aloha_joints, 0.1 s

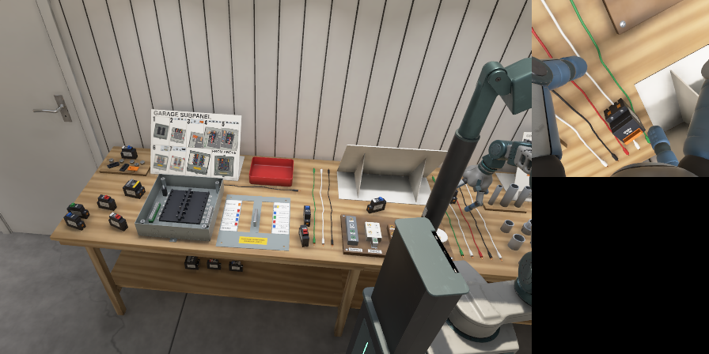R joints -3 -69 42 75 -23 55 -7, 294 505 925, -19 16 -97, -14 97 19, 106, tips 0 -61 157, 124 0 138, 0 64 158, -124 0 138. Torso joints 594. Base. Camera -590 -500 1939, 8 76 -65, 100 -9 1
[-0.052, -1.206, 0.738, 1.310, -0.403, 0.957, -0.121, 0.66, 0.000, -0.061, 0.157, 0.124, 0.000, 0.138, 0.000, 0.064, 0.158, -0.124, 0.000, 0.138, 0.594, 0.000, 0.000, 0.000]

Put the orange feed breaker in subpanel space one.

[-0.224, -0.984, 0.851, 1.129, -0.488, 1.021, -0.065, 0.53, 0.000, -0.049, 0.157, 0.124, 0.000, 0.138, 0.000, 0.052, 0.158, -0.124, 0.000, 0.138, 0.594, 0.000, 0.000, 0.000]
